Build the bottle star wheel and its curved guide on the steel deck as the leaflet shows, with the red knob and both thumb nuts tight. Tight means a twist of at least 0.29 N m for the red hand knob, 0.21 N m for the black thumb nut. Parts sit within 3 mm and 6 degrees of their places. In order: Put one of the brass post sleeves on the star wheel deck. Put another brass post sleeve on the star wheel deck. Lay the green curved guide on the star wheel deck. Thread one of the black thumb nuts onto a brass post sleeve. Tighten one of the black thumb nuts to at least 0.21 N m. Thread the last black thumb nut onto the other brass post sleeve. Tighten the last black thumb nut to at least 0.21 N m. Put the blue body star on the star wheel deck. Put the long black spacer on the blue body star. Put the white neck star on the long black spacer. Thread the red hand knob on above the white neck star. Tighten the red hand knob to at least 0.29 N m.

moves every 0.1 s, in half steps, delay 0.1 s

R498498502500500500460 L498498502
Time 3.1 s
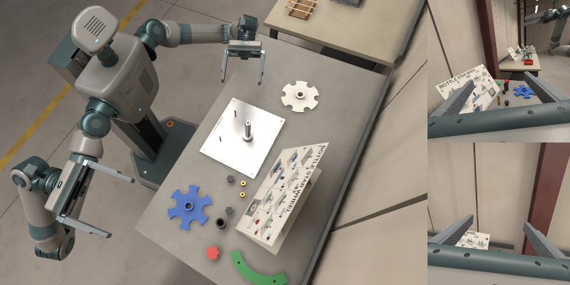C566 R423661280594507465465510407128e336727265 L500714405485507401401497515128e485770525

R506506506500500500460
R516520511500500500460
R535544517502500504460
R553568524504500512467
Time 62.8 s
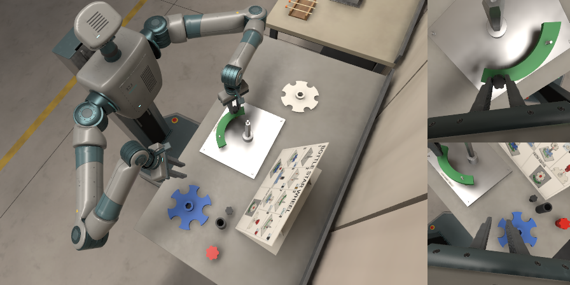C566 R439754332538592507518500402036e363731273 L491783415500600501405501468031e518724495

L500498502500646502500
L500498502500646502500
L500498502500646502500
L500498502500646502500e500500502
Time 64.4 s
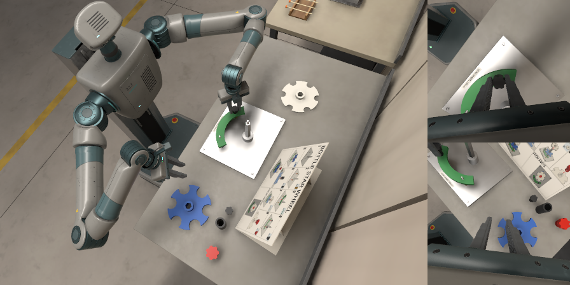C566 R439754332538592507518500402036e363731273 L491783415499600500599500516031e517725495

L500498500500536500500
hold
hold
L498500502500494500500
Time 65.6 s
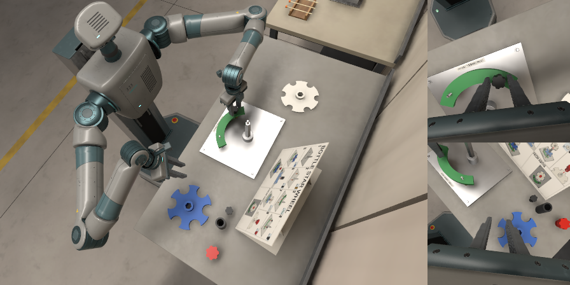C566 R439754332538592507518500402036e363731273 L491783415500600500541500591043e518724495

L498498502500354500500e500496498
L500498502500354500500
L500498502500354500500
L498498502500354500500
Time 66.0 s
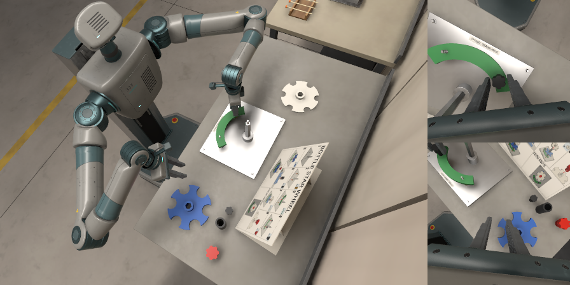C566 R439754332538592507518500402036e363732273 L491783415500600500470500595043e518724495

L498498502500356500500
L498500502500356500500
L498500500500356500500e500498498
L498500502500354500500
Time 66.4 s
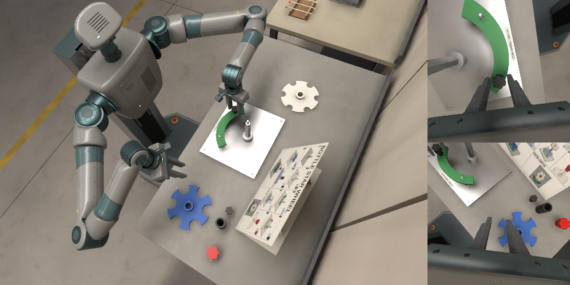C566 R439754332538592507518500402036e363732273 L491783415499600500410499543043e518725495

L500498502500354500500
L500498502500354500500
L500498502502354500500
L498498502502354500500e500500496
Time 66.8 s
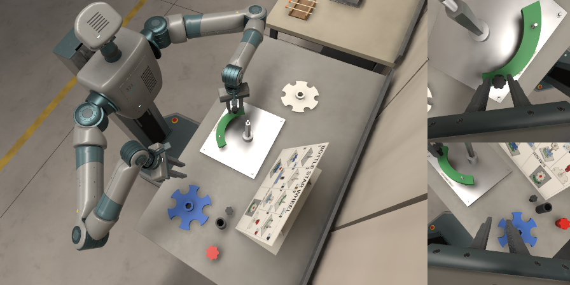C566 R439754332538592507518500402036e363732273 L491783415499600500408499462043e517725496

L498498502502354498500
L498498502500354498500
L498498502500354498500
L498498502500356500500e500496500
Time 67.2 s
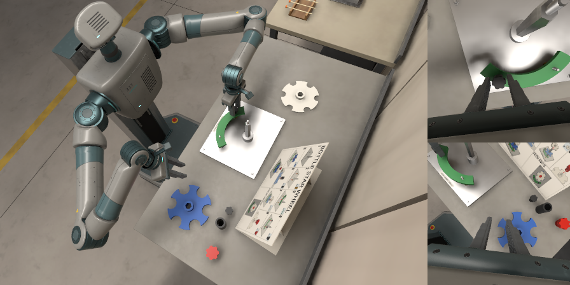C566 R439754332538592507518500402036e363731273 L491783415500600500466500406043e517725495

L500498502500356500500
L500498500500360500500
L498498500500392500500
L498498502502428500476
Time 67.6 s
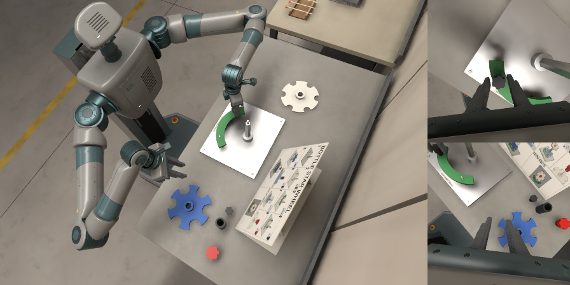C566 R439754332538592507518500402036e363732273 L491783415499600500544500410043e518724496

L498500502502462500500
hold
L500500500500494500500
hold
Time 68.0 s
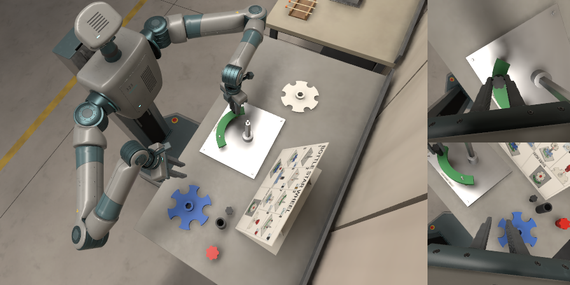C566 R439754332538592507518500402036e363732273 L491783415499600500564501423031e518724495

hold
L500500500500546500500
L500500500500592500500
L500500500500628500500
